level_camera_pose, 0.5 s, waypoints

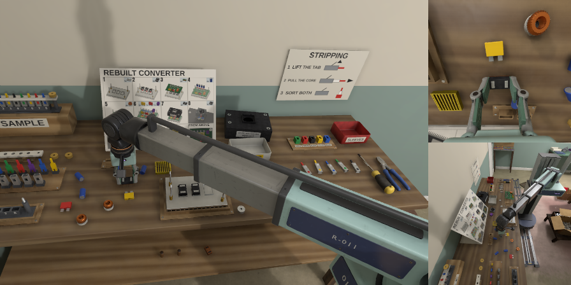R -225 734 652, 0 100 0, -98 0 -21, 39. Base. Camera 753, 6 64 76, 100 -9 0
R444684413500600500402500479039 B500500500

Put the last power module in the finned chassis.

R446672413500600500401500483000
